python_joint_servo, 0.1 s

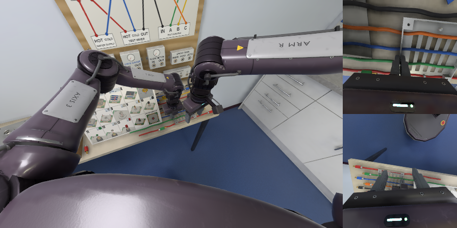R joints 118 19 -110 107 -72 22 131, 432 -41 211, 0 0 -100, -71 71 0, 60. L joints 94 9 -125 71 -59 14 5, 546 73 19, 0 1 -100, 51 -86 -1, 2. Torso joints 784. Base. Camera 130 12 634, 57 9 -81, 16 -99 0
right.servo_j([2.064, 0.331, -1.928, 1.863, -1.261, 0.387, 2.291])
right.gripper.move(0.060)
left.servo_j([1.640, 0.165, -2.179, 1.244, -1.023, 0.238, 0.090])
left.gripper.move(0.002)
torso.move(0.784)
base.move(0.000, 0.000, 0.000)

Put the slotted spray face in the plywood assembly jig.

right.servo_j([2.065, 0.331, -1.927, 1.865, -1.261, 0.386, 2.293])
left.servo_j([1.718, 0.225, -2.170, 1.371, -1.039, 0.239, 0.024])
left.gripper.move(0.000)
